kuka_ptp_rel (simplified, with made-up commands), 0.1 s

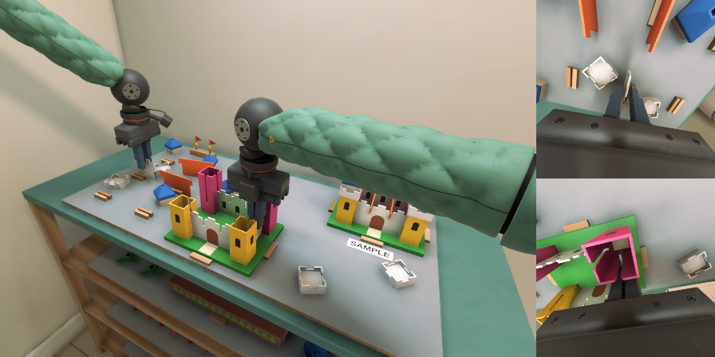R joints 50 20 -82 94 -128 85 72, 653 77 75, -1 1 -100, 2 -100 -1, 2. L joints 80 56 -123 88 84 -50 -49, 730 484 64, 0 0 -100, -100 -9 0, 15. Torso joints 911. Base. Camera 259 -134 441, 78 37 -51, 46 -89 5

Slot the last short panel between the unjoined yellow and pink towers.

R: PTP_REL {A1 -0.04, A2 0.12, A3 -0.02, A4 0.19, A5 -0.05, A6 0.01, A7 0.08}
R: GRIP(0.0)
L: PTP_REL {A1 0.02, A2 0.03, A3 -0.01, A4 0.06, A5 -0.04, A6 0.00, A7 0.04}
